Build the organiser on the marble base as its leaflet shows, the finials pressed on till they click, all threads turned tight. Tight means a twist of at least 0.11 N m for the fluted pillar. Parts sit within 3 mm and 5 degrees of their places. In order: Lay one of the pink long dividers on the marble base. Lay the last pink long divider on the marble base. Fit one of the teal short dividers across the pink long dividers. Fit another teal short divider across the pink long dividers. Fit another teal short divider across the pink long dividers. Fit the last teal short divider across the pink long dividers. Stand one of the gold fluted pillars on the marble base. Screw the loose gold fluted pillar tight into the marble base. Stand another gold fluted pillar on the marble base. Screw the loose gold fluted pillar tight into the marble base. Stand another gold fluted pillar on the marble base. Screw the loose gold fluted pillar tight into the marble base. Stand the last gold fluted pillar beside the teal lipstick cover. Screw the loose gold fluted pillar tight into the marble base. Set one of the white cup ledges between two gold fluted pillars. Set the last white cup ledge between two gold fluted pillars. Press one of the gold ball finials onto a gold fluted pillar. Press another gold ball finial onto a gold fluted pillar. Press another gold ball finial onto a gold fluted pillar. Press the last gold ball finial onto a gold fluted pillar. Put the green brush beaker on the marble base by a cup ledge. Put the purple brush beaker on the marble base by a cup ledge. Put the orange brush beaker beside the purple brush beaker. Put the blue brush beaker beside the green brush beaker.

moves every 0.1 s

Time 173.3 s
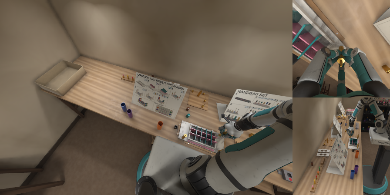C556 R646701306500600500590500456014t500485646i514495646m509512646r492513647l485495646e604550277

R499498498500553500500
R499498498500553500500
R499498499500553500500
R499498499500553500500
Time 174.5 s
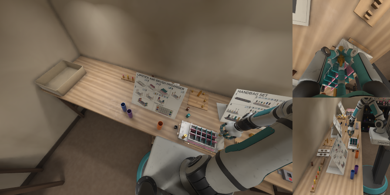C556 R646701306500600500431500427014t500485646i514495646m509512646r492513647l485495646e604550277

Ri487507492r508485491l513506492
Rt500507496i490505494m492492494r506489493l510505494
Rt500502499i496502498m497497498r502496498l504502498
R499498499500499500500t500499500i500499500m501500500r500501500l500499500
R499498499500495500500i501500500m500501500l499500500
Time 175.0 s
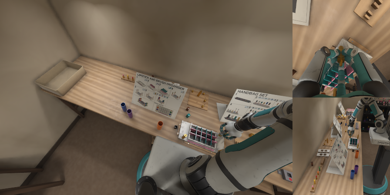C556 R646701306500600500433500426017t500483646i515494647m510513647r491514647l484494647e604550277

R499498500500489500500m500501500r500501500
R499499500500473500500t500500499i501500499m500501499r499501499l499500499
R500499499500456500500t500497499i502499499m502502499r498502499l497499499
R500499499500448500500t500496499i503498499m503503499r498503500
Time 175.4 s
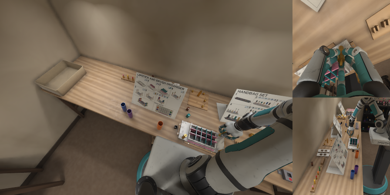C556 R646700306500600500475500403021t500481646i517494646m511514646r490515646l482494646e604550277

R500499499500447500500t500497500
R499499499500447500500i503499501m502503501r498502501l498500501
R499499499501447500500t500499501i502500501r498501500
R499499499501447500500
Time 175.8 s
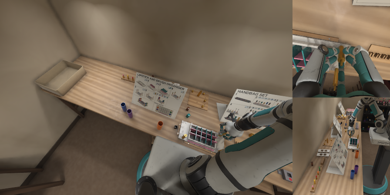C556 R646700306500600500551500414027t500478646i520493647m513517647r488517647l479493646e604550277

R500499499500447500500
R500499500500447500500
R500500500500447500500
R499500499500447500500
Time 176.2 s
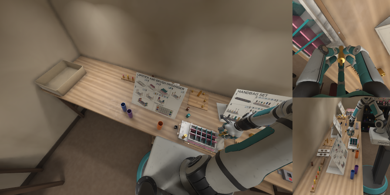C556 R646700306500600500597500477027t500478646i520493647m513518647r487518647l479493647e604550277

R499499499500447501500
R500499499500447501500
R500499499500447500500
R499499499501447500500
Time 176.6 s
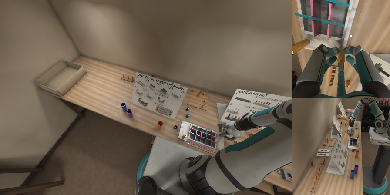C556 R646700306500600500590500544027t500478646i520493647m513518647r487518647l479493647e604550277

R499499499501447500500
R500499499500447500500
R500499499500447500500
R499499499500447500500
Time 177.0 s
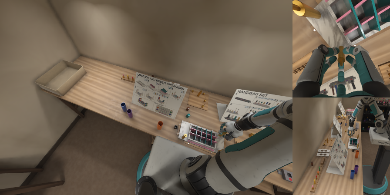C556 R646700306500600500521500598028t500478646i520493647m513518647r487518647l479493647e604550277

R499499499500447500500
R500499499500447500500
R500499499500447500500
R499499499500447500500
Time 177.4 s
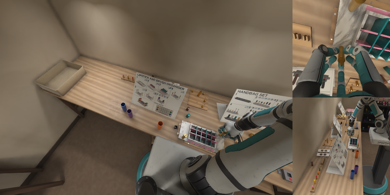C556 R646700306500600500445500584028t500478646i520493647m513518647r487518647l479493647e604550277

R499499499501450500500
R499499499501469500500
R500499499500489500500
hold
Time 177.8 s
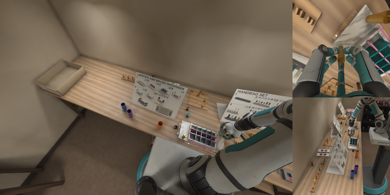C556 R646700306500600500418500557027t500478646i520493647m513518647r487518647l479493647e604550277

hold
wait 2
R499500499
hold
R498499499
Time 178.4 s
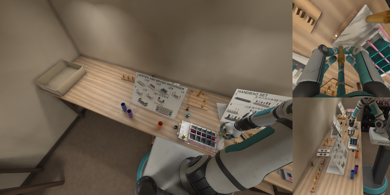C556 R646701306500600500418500557027t500478646i520493647m513518647r487518647l479493647e604550277

hold
hold
R500499500
Rt500503500i497501500m498497500r502497500l503501500
R500500499t500505500i495502500m497496500r503496500l505501500
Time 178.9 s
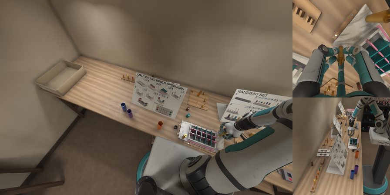C556 R646700306500600500418500558026t500479646i520493647m513517647r487517647l480494647e604550277

R500500499500501500500m497496500r503496500l505501500
Rt500505500i495502500m496496500r503496500l505502500
R499499499500503500500t500505500i495502500m497496500r503496500l505502500
R499500499500507500500t500499500i499500500r501499500l501500500
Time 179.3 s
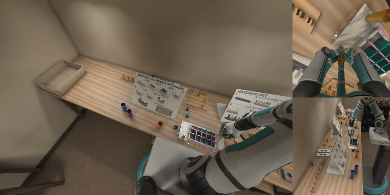C556 R646700306500600500420500559017t500483647i516495648m510513648r490513648l484495648e604550277

R499500499500518500500t500506496i490503494m494492494r506492494l510503494
R499500499500535500500t500513492i482506488m489485488r511484488l519505488
R499500499500547500500t500517489i477509483m485481483r514480483l525507482
R499499499500551500500t500516490r513481484l524507483
